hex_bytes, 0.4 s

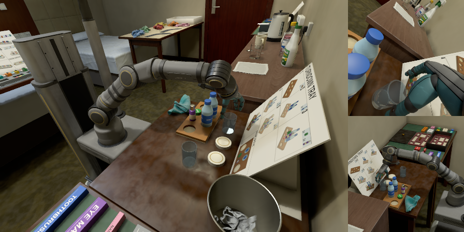R 195 380 540, 0 100 1, 81 0 59, 81, tips 13 -8 103, 18 84 106, 3 87 105. Base. Camera 481, -4 58 81, 100 7 0

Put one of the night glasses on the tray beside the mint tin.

7F57FE8E08087F2800000800800800800800800800800800800800800
